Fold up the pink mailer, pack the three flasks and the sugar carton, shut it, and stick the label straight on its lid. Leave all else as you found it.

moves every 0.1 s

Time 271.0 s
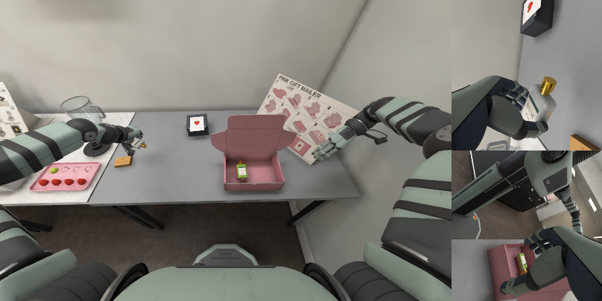C553 R592615332469595503422476442069t512499605i518580605m503580605r489581602e598549285 L396631362462591514465500406041t513488605i518435605m503434605r490437602e383559273 E500552

hold
hold
hold
hold
hold
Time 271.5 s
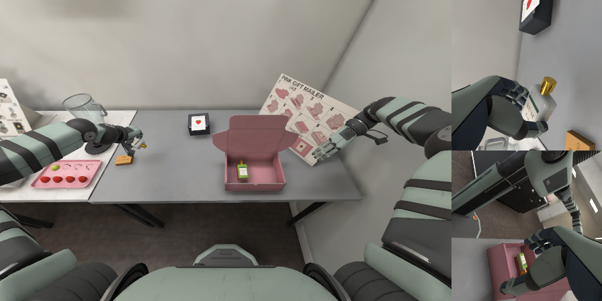C553 R593614331469595502422476442069t512499605i518580605m503580605r489581602e600549283 L397632361462592514465500406041t513488605i518435605m503434605r490437602e385559270 E500552

hold
hold
hold
hold
hold
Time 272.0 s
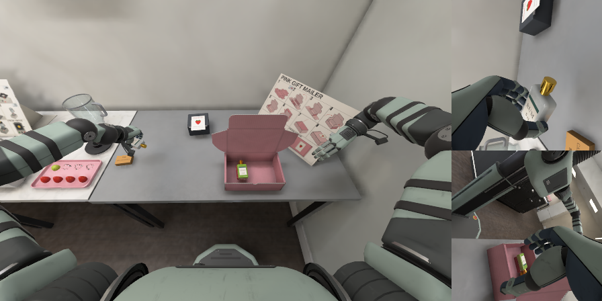C553 R593615331469595502422476442069t512499605i518580605m503580605r489581602e600549283 L397631361462591514465500406041t513488605i518435605m503434605r490437602e385559270 E500552

L523497493500502500500
L545496487500504500500
L556495485500505500500
L555496485500505500500
L555496485500506500500e515491517
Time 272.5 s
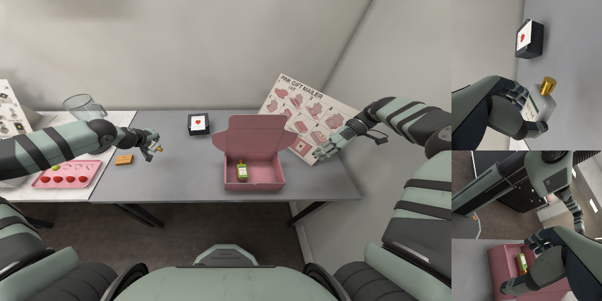C553 R593615331469595503422476442069t512499605i518580605m503580605r489581602e600549284 L421630355463591517458500409041t513488605i518435605m503434605r490437602e388556274 E500552

L553496485500506500500e516493518
L554495484500506500500
L554494483500507500500
L554494483500507500500
L553494483500508500500
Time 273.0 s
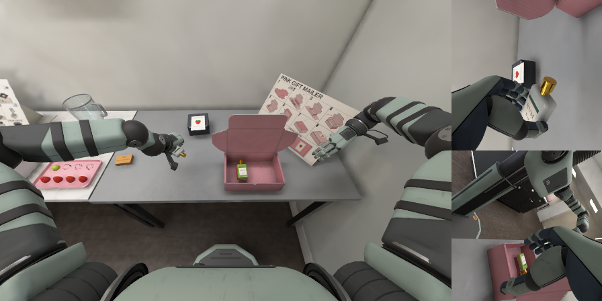C553 R593615331469595502422476442069t512499605i518580605m503580605r489581602e600549284 L449628347466591521447500415041t513488605i518435605m503434605r490437602e399550284 E500552

L553493482500509500500e530490520
L553492481500510500500
L552492480500511500500
L551490480500513500500
L550489478500517500500
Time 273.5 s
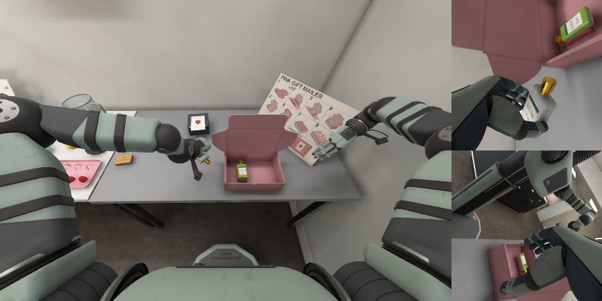C553 R593615331469595502422476442069t512499605i518580605m503580605r489581602e599548283 L477624337470591528430500428041t513488605i518435605m503434605r490437602e416543292 E500552

L548488477500522499500e515496505
L543489481500527499500e503503503
L538493487500530500500e499509504
L541499495500528500500e507513510
L548505501500526500500e520515515
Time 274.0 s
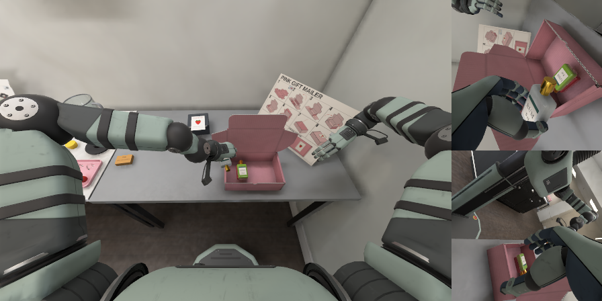C553 R593614331469595503422476442069t512499605i518580605m503580605r489581602e600549284 L499621331485591538406500465041t513488605i518435605m503434605r490437602e421544295 E500552

L552509505500521500500e532515517
L553510506500516499500e538515516
L554510505500512499500e544516515
L553510505500511499500
L552510505500509499500
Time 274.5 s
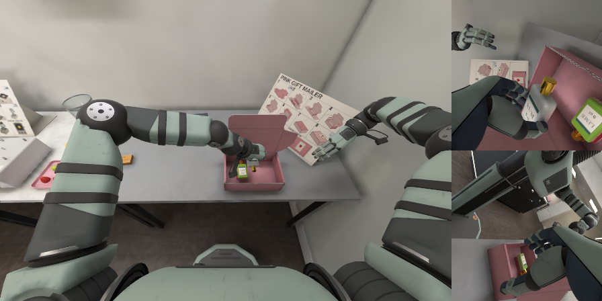C553 R592615331469595503422476442069t512499605i518580605m503580605r489581602e599548283 L531627334498592540400500496041t513488605i518435605m503434605r490437602e442551303 E500552

L547510505500508500500
L530506502
hold
L499498499501500499500
hold
